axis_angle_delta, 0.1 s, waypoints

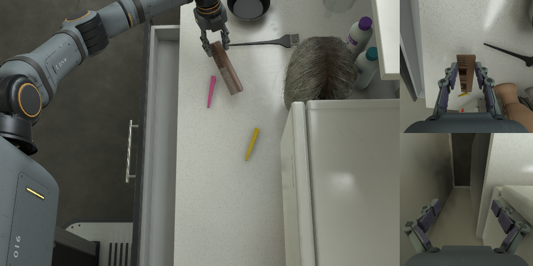R 641 -215 105, 0 0 -100, 0 100 0, 106. L 444 573 69, 11 -26 -96, 92 40 -1, 39. Camera 483 -124 1311, -6 33 -94, 100 1 -7

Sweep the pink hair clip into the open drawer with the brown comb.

right position: 0.0 -0.1 0.0; rotation: 0.96 -0.26 -0.09 0.1
left position: -0.1 0.2 -1.8; rotation: 0.97 0.16 0.17 0.6; gripper: 0.1
